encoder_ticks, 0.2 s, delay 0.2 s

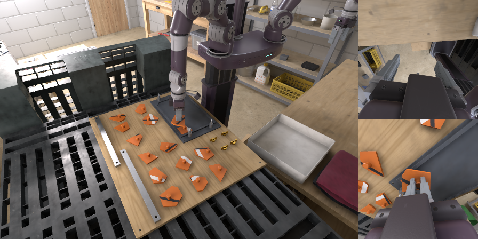R joints 68 39 28 109 0 4 45, 179 -484 985, 0 -1 -100, -92 40 0, 15. L joints 64 22 -1 116 0 42 -64, 219 507 1206, 0 0 -100, 0 -100 0, 94. Torso joints 900. Base. Camera 918 -840 1672, -68 33 -65, 45 89 -1
2824,2493,2363,3289,2050,2090,2564,15,2776,2300,2038,3373,2047,2527,1321,94,900,0,0,2048

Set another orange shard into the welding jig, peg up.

2669,2440,2434,3441,2060,1926,3186,0,2777,2293,2044,3369,2048,2534,1320,94,897,0,0,2048
